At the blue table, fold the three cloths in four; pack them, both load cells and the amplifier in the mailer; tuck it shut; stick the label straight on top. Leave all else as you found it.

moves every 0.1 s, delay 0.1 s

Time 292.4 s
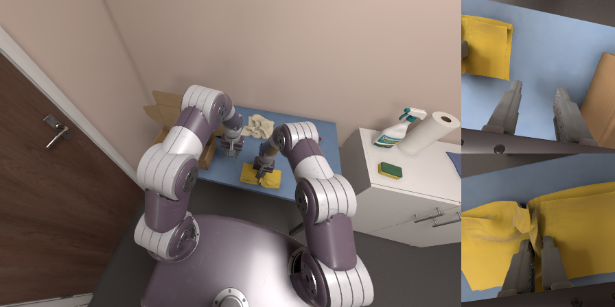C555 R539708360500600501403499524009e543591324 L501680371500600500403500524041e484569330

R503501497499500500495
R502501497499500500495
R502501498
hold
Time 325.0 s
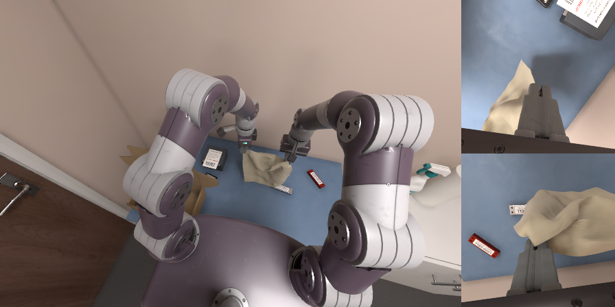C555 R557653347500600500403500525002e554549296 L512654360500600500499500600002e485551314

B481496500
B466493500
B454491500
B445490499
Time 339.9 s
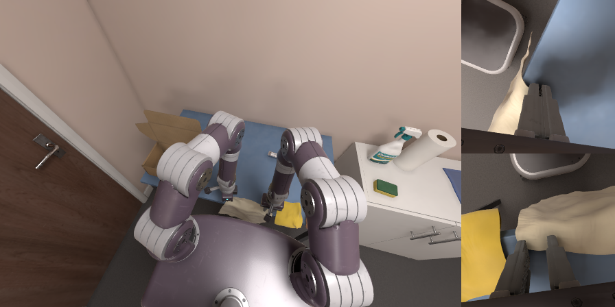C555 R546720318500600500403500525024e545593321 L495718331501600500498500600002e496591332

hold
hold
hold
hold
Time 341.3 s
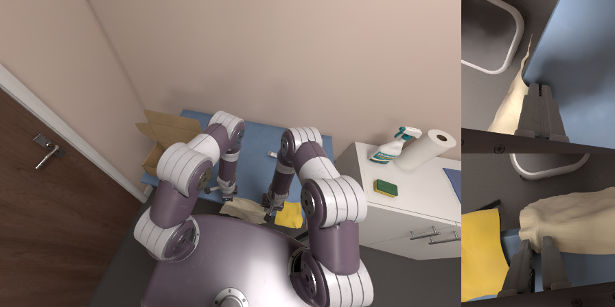C555 R545720318500600500403500525014e545593321 L495718331501600500498500600002e496591332

R496502500500500500495
R497502500
R497502500
R497502500
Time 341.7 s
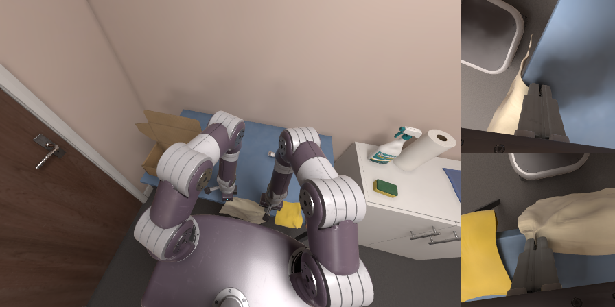C555 R544720318500600500403500525002e544593321 L495718331501600500498500600002e496591332

R497502500
hold
hold
hold
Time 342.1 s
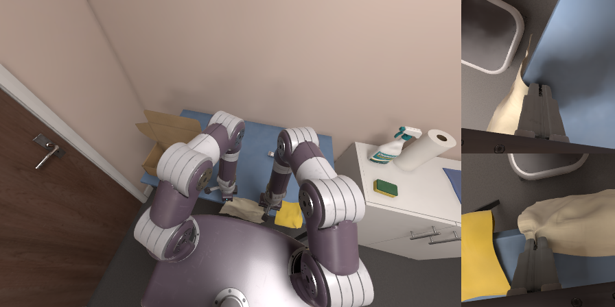C555 R543720319500600500403500525002e543593321 L495718331501600500498500600002e496591332

R501493507 L501496510500495500500
R503486515 L502494520499489500500
R505488523 L503494526499484501500
R506494526 L504496525500483501500
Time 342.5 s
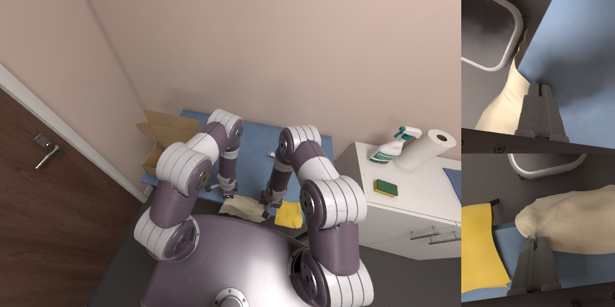C555 R543718321500600500403500525002e544590321 L496717334501600500493500600002e495589333

R506497526 L505497525501482500500
R506497527 L505498524501483500500
R506498527 L505498525501484500500
R506499527 L505499525500485500500
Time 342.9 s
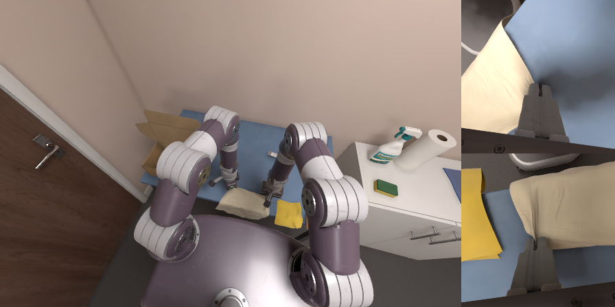C555 R546715333500600500403500525002e547589322 L498716346500600500466500594002e493589335

R507499527 L506499526500487500500
R507500527 L507500526500489500500
R507500527 L507500527501490500500
R507500527 L507500527501491500500
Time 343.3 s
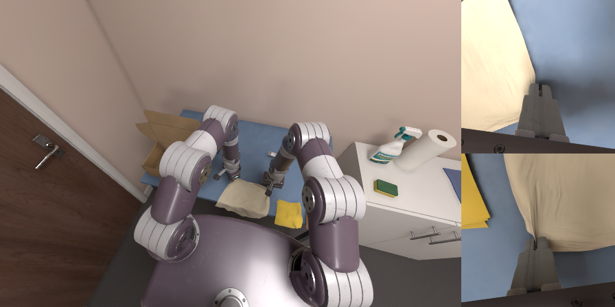C555 R549715344500600499403500525002e550591324 L500716356500600499449500586002e492591338

R507501526 L506500527501494500500
R508502526 L506501527
R508501527 L506501527
R508501527 L506501527
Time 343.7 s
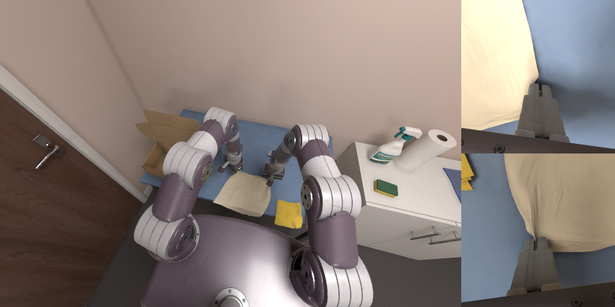C555 R552716356500600499403500525002e552595326 L503716368500600500442500581002e491595341

R507501526 L506501527
R507502526 L506501527
R508502526 L506501527
R508502526 L506501526
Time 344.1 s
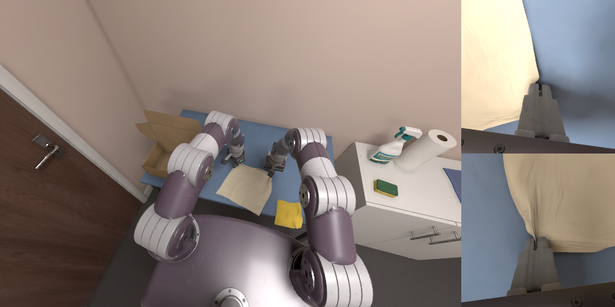C555 R555716367500600499403500525002e554602328 L506717380500600500442500581002e491602343

R507502526 L507501527
R507501525 L506501526
R505501515 L503500516
R502500505
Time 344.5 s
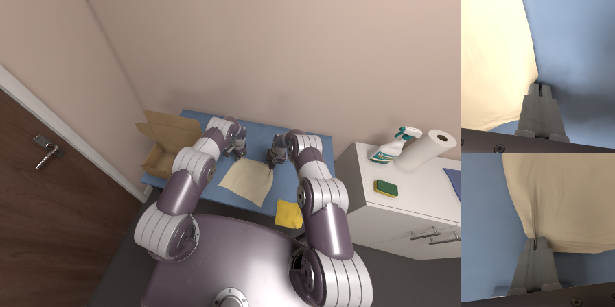C555 R557717379500600499403500525002e556611329 L509718391500600500442500581002e491610345

hold
L499499498500499500500
hold
hold
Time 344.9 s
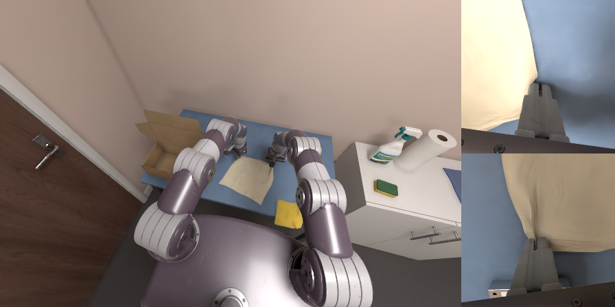C555 R558717380500600500403500525002e556612329 L509718392500600500441500581002e490612346

R501504498 L500503499
R501507498500500500510 L500506499500500500510
R502506497 L500505499
R504502498501500500509 L500502501500500500510
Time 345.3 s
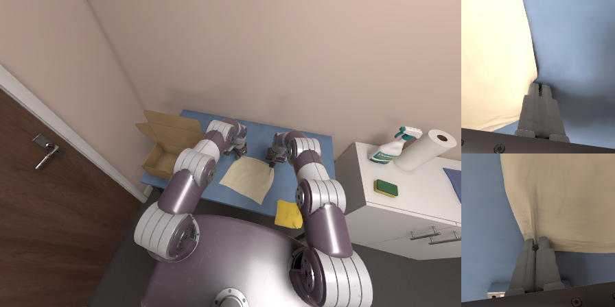C555 R558719380500600500403500525012e556614329 L509719393500600500441501581012e490613346

R505501496 L501500503
R505501496500500500509 L501500505501500500512
R505501497 L502499507
R505500497500500500504 L502498506500500500504
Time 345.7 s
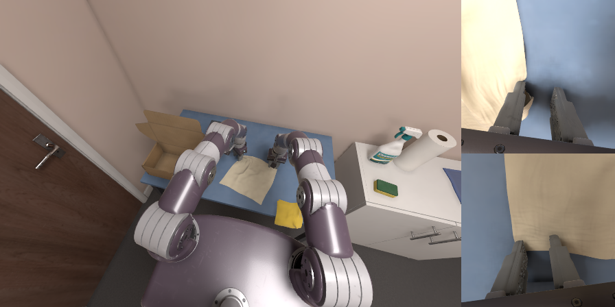C555 R560719380499600500403499525030e557614329 L510720394501600500441500581034e490616346

R504495497 L502494505
R502488497500500499504 L503488502
R500479497 L505479498
R499475496500500500500 L506475493
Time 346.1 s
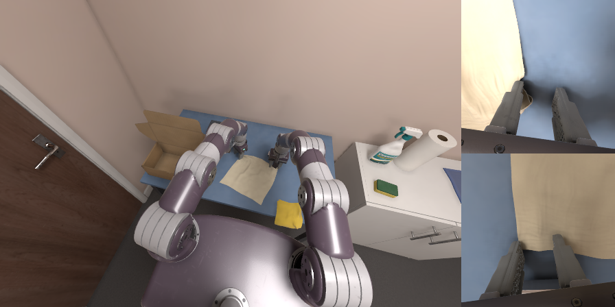C556 R562717379500600500403500525038e558611329 L510718396501600500441501581038e490616346

R499482496 L504482494
R500493497 L502493496500501501503
hold
L500499500500500500500
